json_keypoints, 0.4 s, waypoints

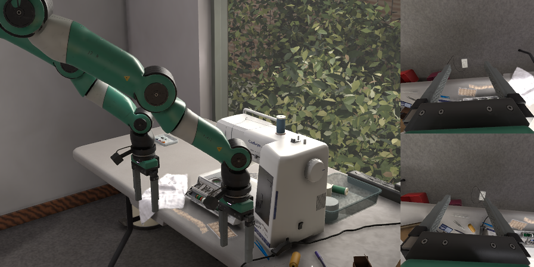R 367 -412 913, 0 0 -100, 0 100 0, 80. L 331 -61 913, 0 0 -100, 0 100 0, 80. Base. Camera -386 -1300 1625, 56 76 -34, 80 -60 -2
{"right": {"points": [366.5, -411.5, 1033.5, 366.5, -461.5, 913.5, 366.5, -361.5, 913.4]}, "left": {"points": [331.2, -60.8, 1032.9, 331.3, -10.9, 912.9, 331.3, -110.9, 912.9]}, "base": [0.0, 0.0, 0.000]}

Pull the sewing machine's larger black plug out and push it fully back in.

{"right": {"points": [366.1, -410.4, 1032.9, 366.1, -460.4, 912.9, 366.1, -360.4, 912.9]}, "left": {"points": [330.8, -59.7, 1032.7, 330.8, -9.7, 912.7, 330.8, -109.7, 912.7]}, "base": [3.8, -24.6, 0.042]}
